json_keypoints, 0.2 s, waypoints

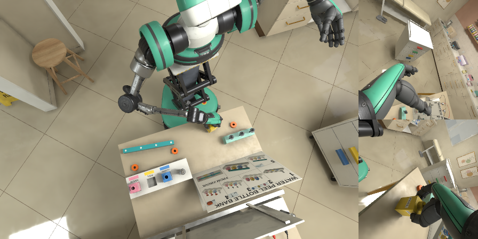R 393 -69 70, 36 2 -93, -2 100 1, 39, tips 15 19 124, 24 72 125, 7 73 125, -10 40 64, -21 39 58. L 384 315 545, 86 -39 -34, -22 -87 44, 96, tips 15 12 123, 21 -106 124, 4 -106 125, -13 -107 122, -28 -104 102. Base. Camera 543 -348 1110, -24 12 -96, 45 89 0
{"right": {"points": [349.2, -71.3, 182.1, 393.6, -98.6, 70.1, 392.2, -40.0, 70.7], "thumb": [15.1, 18.9, 124.2], "index": [23.6, 72.5, 125.1], "middle": [6.7, 72.7, 124.8], "ring": [-9.8, 40.1, 64.3], "little": [-21.2, 38.9, 58.0]}, "left": {"points": [281.4, 361.8, 585.3, 371.4, 264.8, 569.9, 397.0, 365.9, 519.1], "thumb": [15.0, 12.0, 123.1], "index": [21.1, -105.6, 124.2], "middle": [4.0, -106.2, 125.3], "ring": [-12.6, -106.9, 121.5], "little": [-28.1, -104.4, 102.2]}, "base": [0.0, 0.0, 0.000]}

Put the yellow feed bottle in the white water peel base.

{"right": {"points": [349.2, -71.3, 227.1, 393.4, -91.1, 115.2, 392.4, -47.4, 115.6], "thumb": [18.2, 51.3, 114.1], "index": [21.7, 55.5, 121.1], "middle": [5.9, 56.6, 120.0], "ring": [-9.8, 40.1, 61.4], "little": [-20.2, 39.9, 55.1]}, "left": {"points": [280.6, 361.5, 585.5, 370.7, 264.4, 570.6, 396.5, 365.4, 519.7]}, "base": [0.2, 0.4, 0.000]}
